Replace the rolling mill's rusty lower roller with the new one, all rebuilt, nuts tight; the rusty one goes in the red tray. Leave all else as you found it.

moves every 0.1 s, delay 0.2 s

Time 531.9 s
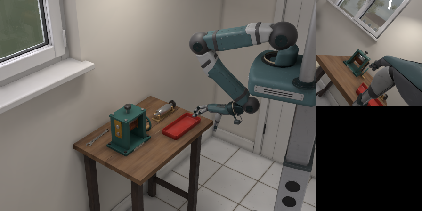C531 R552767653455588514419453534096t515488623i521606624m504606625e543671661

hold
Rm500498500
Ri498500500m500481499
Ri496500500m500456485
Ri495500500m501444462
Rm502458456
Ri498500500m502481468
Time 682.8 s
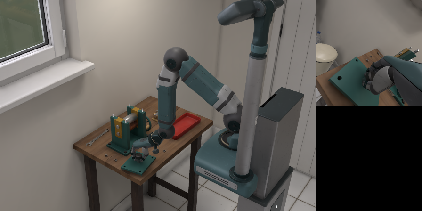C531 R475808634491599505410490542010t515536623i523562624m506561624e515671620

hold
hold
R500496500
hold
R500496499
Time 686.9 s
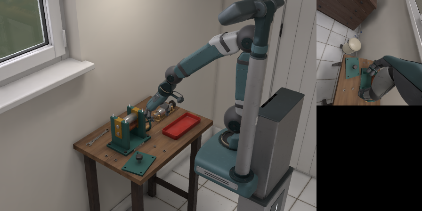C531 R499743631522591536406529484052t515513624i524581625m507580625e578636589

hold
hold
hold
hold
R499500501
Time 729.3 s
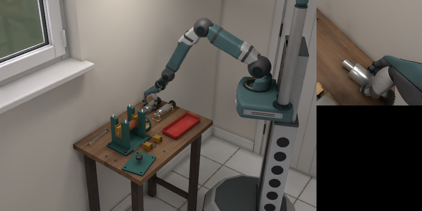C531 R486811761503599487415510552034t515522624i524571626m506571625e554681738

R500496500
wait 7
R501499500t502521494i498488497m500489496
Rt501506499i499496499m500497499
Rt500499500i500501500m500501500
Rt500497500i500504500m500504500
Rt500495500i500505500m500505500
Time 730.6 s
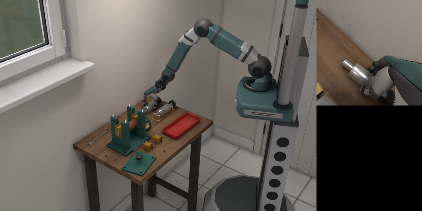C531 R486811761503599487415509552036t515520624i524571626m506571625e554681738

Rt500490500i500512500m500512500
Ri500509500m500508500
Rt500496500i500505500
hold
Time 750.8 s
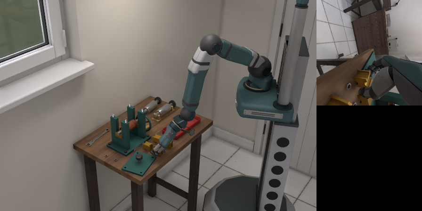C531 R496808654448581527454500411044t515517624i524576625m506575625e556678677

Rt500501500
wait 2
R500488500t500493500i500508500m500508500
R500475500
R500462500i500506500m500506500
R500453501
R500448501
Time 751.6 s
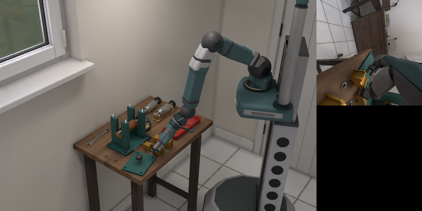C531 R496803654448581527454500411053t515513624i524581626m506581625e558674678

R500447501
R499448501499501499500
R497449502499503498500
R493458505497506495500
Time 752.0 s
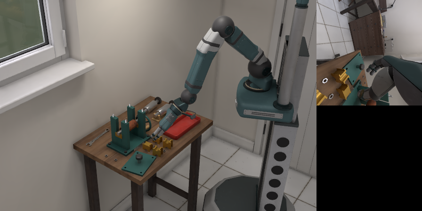C531 R496781654448581527454500411056t515511624i524582626m506583625e571658684

R489470508495510492500
R487484509493513490500
R487494509493514489500
R487498509494514490500
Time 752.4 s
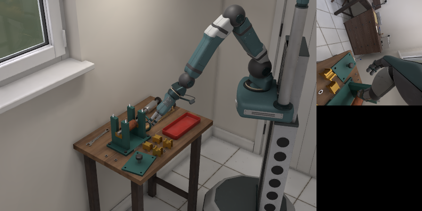C531 R494763655456586527447499415057t515511624i524582626m506583625e581649690

R486499509494514490500
R487500510494514491500
R487499510494514491500
R487499509494514491500
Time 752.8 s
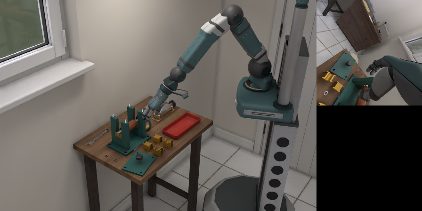C531 R489762659476594525430502428057t515511624i524582626m506583625e579650691

R487499510494514491500
R487500510495514492500
R488500510495515492500
R488499510495515492500
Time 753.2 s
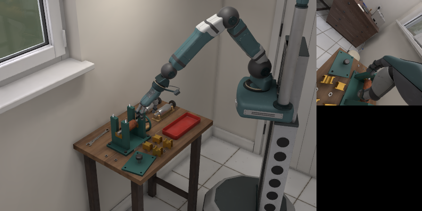C531 R484762663495598520417507445057t515511624i524582626m506583625e575653693

R487499510495515492500
R487500510495515492500
R488500511495515492500
R488500511496515492500
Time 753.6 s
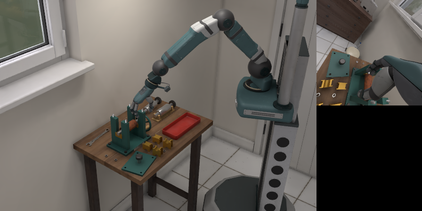C531 R479762666511599511408514464057t515511624i524582626m506583625e570656694

R488500511496516492500
R488500510496516492500
R488500510496515493500
R488500511497515493500
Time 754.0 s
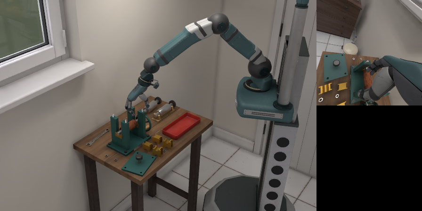C531 R474762670525597501404524485057t515511624i524582626m506583625e564661695

R488500511497516493500
R488500510497516493500
R489500510497516493500
R489501510498516492500
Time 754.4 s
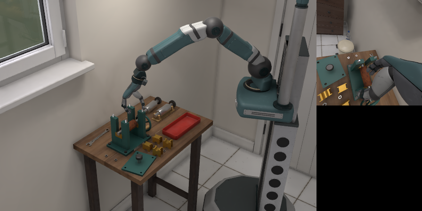C531 R470761674534593489406535506057t515511624i524582626m506583625e559667696

R489501510498516492500
R488500511498516493500
R489501511499516493500
R489504510499516493500
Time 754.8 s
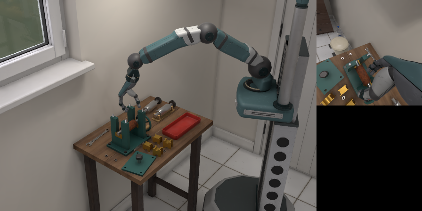C531 R465761678540588476415546527057t515511624i524582626m506583625e553674698

R489511509499516493500
R491526508500513495500
R494540506500509496500
R497546503500505498500
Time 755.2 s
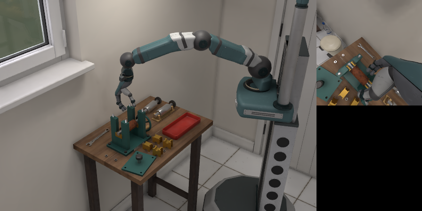C531 R460763681542583465430555545057t515511624i524582626m506583625e546685700

R499544500
R503536498
R505528496500499501500
R506520494
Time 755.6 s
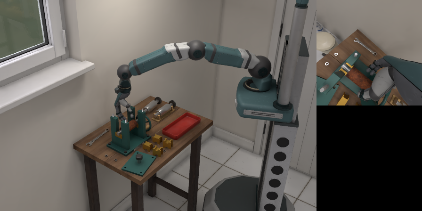C531 R458782683542582461436558551057t515511624i524582626m506583625e542697700

R506514494500499500500
R504507497
hold
R500500500
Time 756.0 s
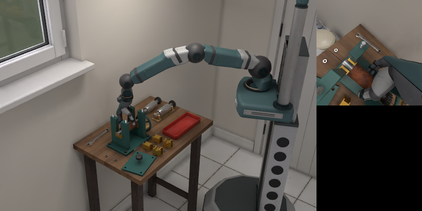C531 R461791681543582461435557550057t515511624i524582626m506583625e541699699

hold
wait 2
Rt500507500i500495500m500495500
hold
Ri500495500m500495500
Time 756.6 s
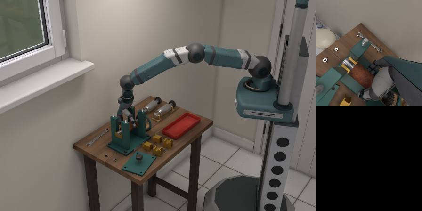C531 R461792680543582462435557550056t515511624i524582626m506583625e541699699

Rt500504500i500495500m500495500
Rt500504500i500494500m500495500
Ri500494500m500495500
Rt500504500i500494500m500495500
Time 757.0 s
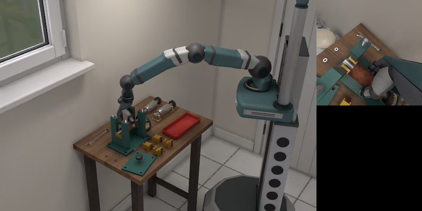C531 R461792680543582462435557550042t515518624i524576626m506576625e541699699

Rt500499500i500498500m500499500
Rt501510498i499494498m500496498
Rt502522495i499489497m500491497
Rt503530491i498484496m499487495
hold
Rt502529491i498483496m499486496
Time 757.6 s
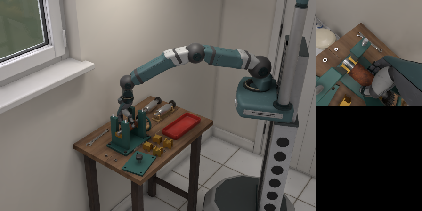C531 R461792680543582462435557550035t515522624i524572625m507572625e541699699

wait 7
R500499501
hold
hold
R500494500
R500488500
R500478500
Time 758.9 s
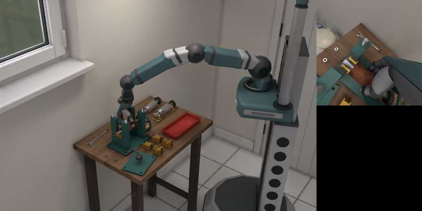C531 R461792680543582462435557550034t515522624i524571626m506571625e541698699

R500468500m500484494
R499461501
R499461502
R499461502
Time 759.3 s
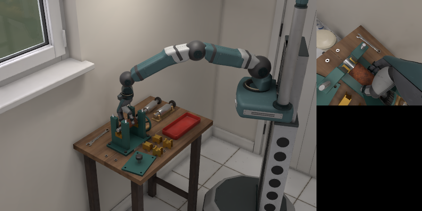C531 R461785680543582461435557550034t514524624i524573626m506573626e543694699

R501460501
R503456501
R507455502500499501500
R522467507500500504500
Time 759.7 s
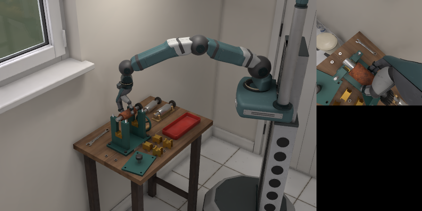C531 R461770680543582461435557550034t514524624i524573626m507573626e545687699

R538482511499501506500
R548493513499501507500t504526492i498481495
R549498514499500507500
R548501514500500507500
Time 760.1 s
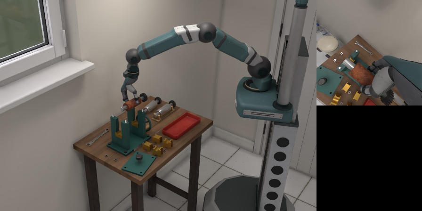C531 R470758683538584461433554550034t514524624i524573626m507573626e555670701

R548501513500501507500
R548500513500501507500
R547500514500501507500
R546504516500502507500
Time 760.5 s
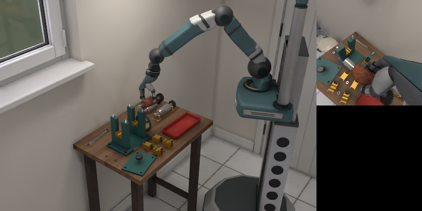C531 R490760688528587460427547550034t515523624i524573626m507573626e573652704

R545509516500503506500
R541515517500503505500
R537522518500504504500
R531528519500504503500
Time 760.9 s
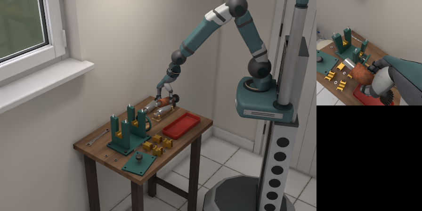C531 R510763694517589459424539552034t515523624i524572626m507573626e588644706

R526532520500505502500
R520536519500505501500
R516536518500505500500
R512529516500504500500
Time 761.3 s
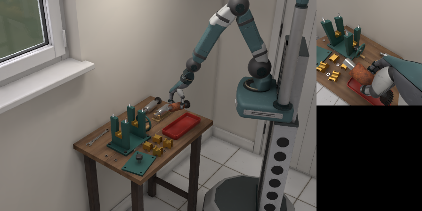C531 R524776701510590458426535557034t515523624i524572626m507573626e587644709

R509520512500503500500
R505508507
R502500504t505527492m499483493
hold
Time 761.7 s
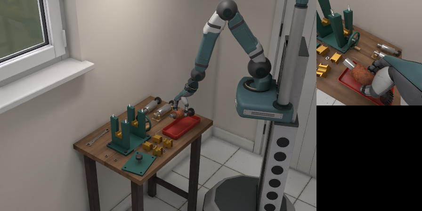C531 R529791707507590457430535562034t515523624i524572626m507573626e576650712

hold
hold
R502506502501500504500
R503516502501500508500
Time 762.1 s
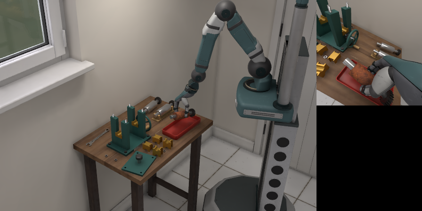C531 R529792708507590457430535562034t516523624i524572626m507573626e575651712

R504523501501500509500
R502524501501500509500
R502520501501500507500
R502513501501500504500
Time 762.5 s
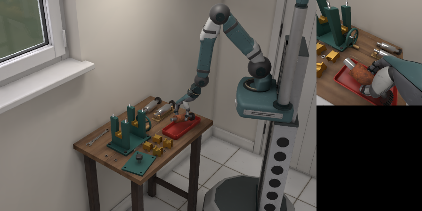C531 R530799708499591458427528562034t516523624i524572626m507572625e567657713

R501508501
R501507500
R501507500
R500506499t502529491m499486496
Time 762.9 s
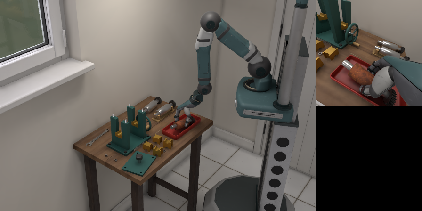C531 R530807709493591459425522562034t516522624i524572626m507571625e559666714

R500502499500500501500
hold
hold
R500497501
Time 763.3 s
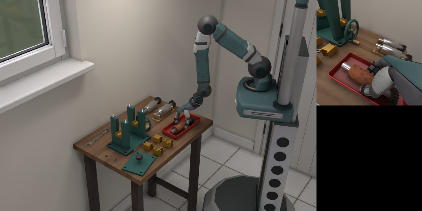C531 R530810709493591459425522562034t516522625i524572626m506570624e556669715

hold
hold
hold
R500500498t502525493i498485496m499490497
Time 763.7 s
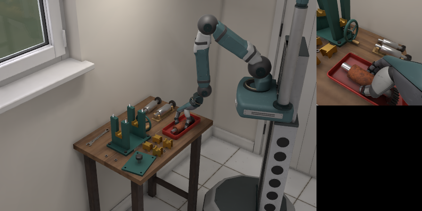C531 R530810709493591460425522563034t516522625i524572626m506570624e556669715

Rt501511498i499494499m500495499
Rt500499500i500501500m500501500
Rt500498500i500503500m500503500
Rt500497500i500505500m500506501
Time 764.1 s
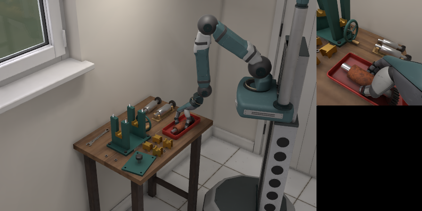C531 R530810710492591460425521563036t516520625i523572626m506570624e556669715

Rt500497500i500505500m500508501
Rt500497499i500503499m500508501
Ri500500499m500509501
Rm500510501
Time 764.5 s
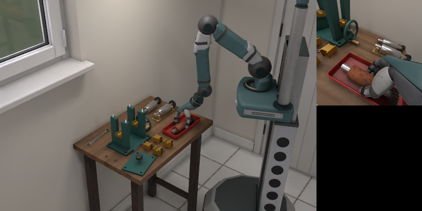C531 R530810709492591460425521563041t516519625i523577626m506572624e556669715

Rt499496500m500511501
Rm500511501
Rm500512501
Rm500512501
Rt499495501m500513502
R500495500
R500488502499502499500t498494501m499513501
R501484504
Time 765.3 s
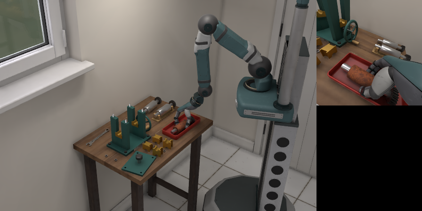C531 R530810709492591460425521563041t516519624i523576625m507575625e556669715

R501484505500502500500t499500500
R501489504t501503500m500502500
Rm500491500
Rm501489500
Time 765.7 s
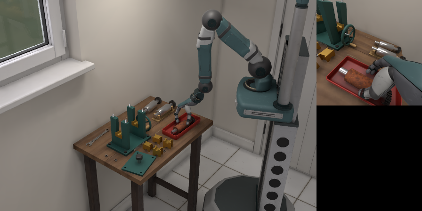C531 R530804712491591460427521565053t514514625i523576625m506587626e561663716

hold
hold
Rm500498499
hold
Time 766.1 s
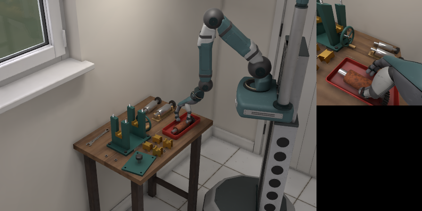C531 R531803712491591460427521565045t515517625i523576625m507578626e562662716

R500501499
hold
hold
hold
R500488501500500499500t500493499i500507500m500507500
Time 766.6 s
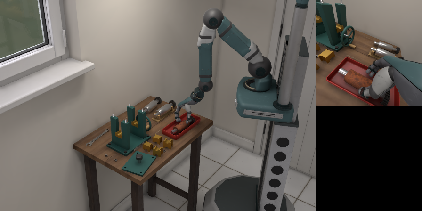C531 R531803712491591460427521565044t515517625i523576625m507576625e562662716

R498475503500500498500
R492467511501500497500
R484467521503500496500t500498500
R476478532504498494500
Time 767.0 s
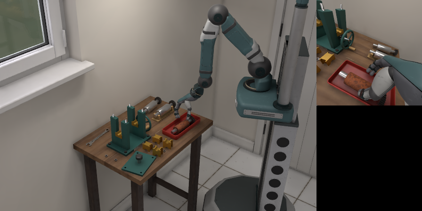C531 R530796713493591460427523565055t515512624i523582625m507582625e567657716

R471491540504497492500
R468498544504496491500
R468500545504496491500
R470501544503495492500
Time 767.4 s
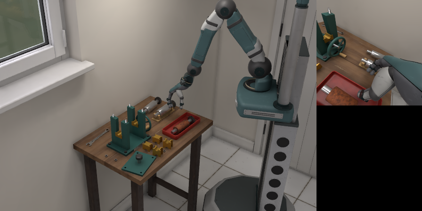C531 R519788727503594465428526564057t515511624i523583625m507583625e576651719

R472503541502495492500
R479507531501496494500
R487510520501497497500
R495507510501498499500
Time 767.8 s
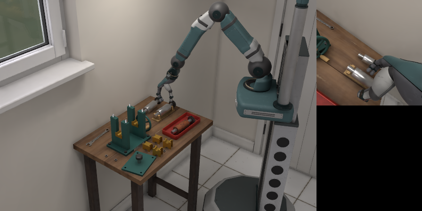C531 R507789744517593469427533560057t515511624i523583625m507583625e570658728

R499502504
hold
hold
hold
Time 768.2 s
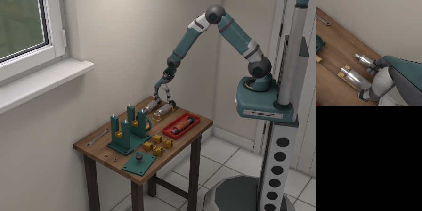C531 R505792748520593470427534559057t515511624i523583625m507583625e566662731

R500512501
R500524501
R501530500500499500500
R502528498
R503523496500499500500
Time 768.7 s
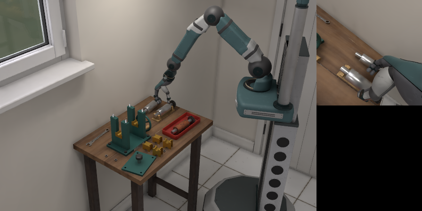C531 R505797748520593470427534559057t515511624i523583625m507583625e564665732

R503517496
R502509498
hold
hold
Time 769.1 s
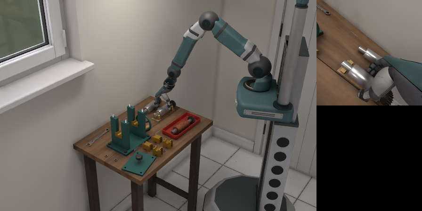C531 R506807747520593471426534558057t515511624i523583625m507583625e559671733

hold
Rt500506500i500495500m500495500
hold
Ri500495500
Rt500504500i500495500m500495500
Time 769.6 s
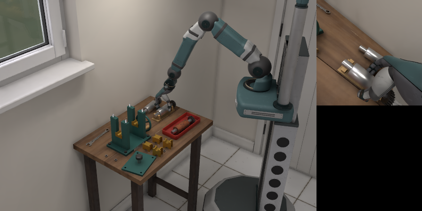C531 R506808747520593471426534558056t515512624i523582625m507582625e558672733

Rt500504500i500495500
Rm500496500
Rt500504500i500496500m500496500
Rt500504500i500496500m500496500
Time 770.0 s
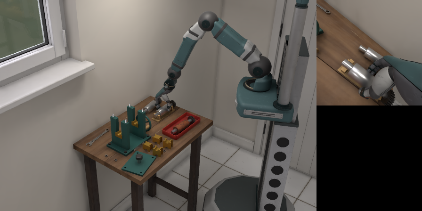C531 R506808747520593471426534558043t515518624i523575625m507575625e558672733

Rt500499500i500499500m500496500
Rt500505499i500498499m500498499
Rt501517497i499493499m499493498
Rt502528492i499488497m499489496
Rt502529491i499487497m499487495
Rt503529491i499485496m500485495
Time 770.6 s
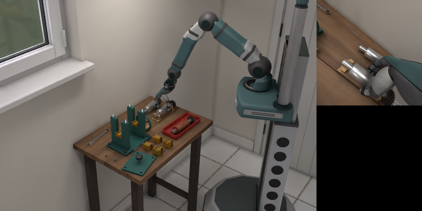C531 R506808747520593471426534558036t515521624i523572625m506572625e558672733

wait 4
R500495500
R500489500
R500479500
R500468500
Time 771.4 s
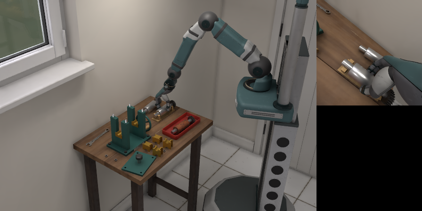C531 R506808747521593470426535558035t515522624i524572625m507572625e559671733

R499459500
R498450501
R499446501
R500445500
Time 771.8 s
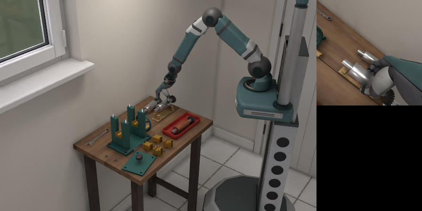C531 R506797747520593471426534558035t515522624i524572625m507572625e564664731

R498447497
R495448494
R490451487499499499500
R484457479498498498500
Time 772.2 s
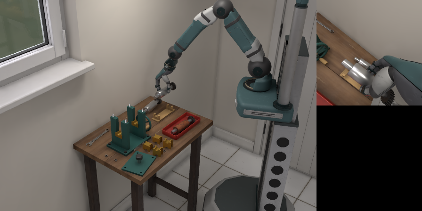C531 R506775747520593470426534558035t515522624i524572625m507572625e576653726

R478469470497498496500
R474480463496499496500
R472489460496499496500
R471494459497499496500
